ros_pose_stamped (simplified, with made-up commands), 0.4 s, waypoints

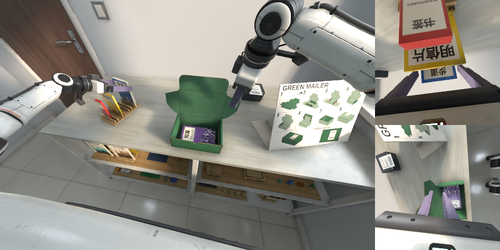R 547 -88 1025, 28 1 -96, -91 32 -26, 30. L 696 509 928, 83 -25 -50, 29 96 0, 128. Base. Head 11 49. Camera 147 15 1315, 64 13 -75, 19 -98 0
right_pose: {position: {x: 0.5471, y: -0.0877, z: 1.0253}, orientation: {x: -0.577, y: 0.804, z: -0.079, w: 0.117}}
right_gripper: {position: 0.0299}
left_pose: {position: {x: 0.6959, y: 0.5088, z: 0.9279}, orientation: {x: 0.127, y: 0.856, z: -0.072, w: 0.496}}
left_gripper: {position: 0.1280}
base: {forward: 0.0000, left: 0.0000, turn_left: 0.000}
head: {pan: 0.193, tilt: 0.855}

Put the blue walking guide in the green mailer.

left_pose: {position: {x: 0.6981, y: 0.5085, z: 0.9267}, orientation: {x: 0.126, y: 0.856, z: -0.071, w: 0.496}}
left_gripper: {position: 0.0880}
base: {forward: 0.0001, left: 0.0000, turn_left: 0.000}
